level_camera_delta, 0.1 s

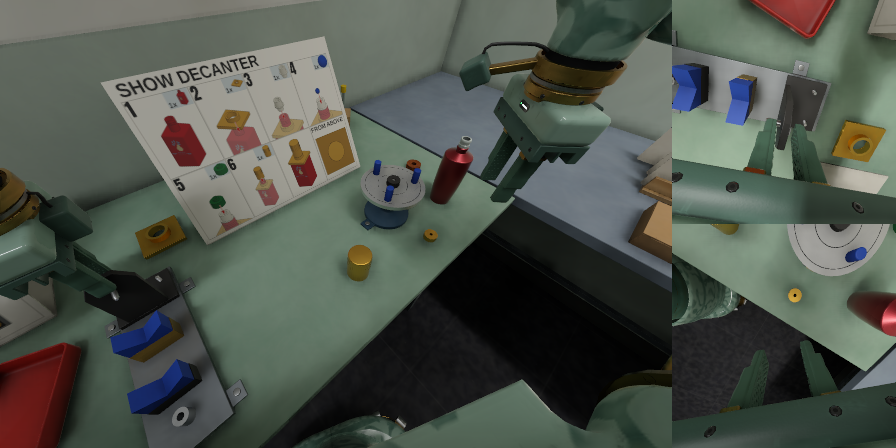R 228 223 260, 1 100 0, 8 -1 100, 36. L -306 282 140, 0 100 0, -63 0 77, 20. Base. Camera 1207, 0 77 64, 100 0 0

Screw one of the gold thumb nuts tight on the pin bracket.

R499502502500500501500 L500498501500500500500 B500500500
